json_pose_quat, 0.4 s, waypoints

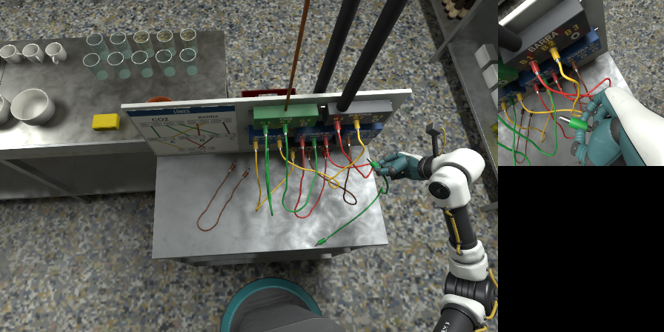R 484 -357 1181, 11 84 -54, 52 -51 -69, 2, tips 17 34 105, 18 58 107, 6 45 62, -10 43 55, -22 42 51. Base. Camera 271 55 2003, 35 -8 -93, -24 -97 -1
{"arm": {"position": [0.484, -0.357, 1.181], "rotation": [0.447, -0.851, -0.214, -0.175], "gripper": 0.002, "thumb": [0.017, 0.034, 0.105], "index": [0.018, 0.058, 0.107], "middle": [0.006, 0.045, 0.062], "ring": [-0.010, 0.043, 0.055], "little": [-0.022, 0.042, 0.051]}, "base": [0.000, 0.000, 0.000]}

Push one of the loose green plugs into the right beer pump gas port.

{"arm": {"position": [0.528, -0.427, 1.105], "rotation": [0.381, -0.887, -0.014, -0.261], "gripper": 0.000, "thumb": [0.021, 0.055, 0.093], "index": [0.023, 0.037, 0.092]}}
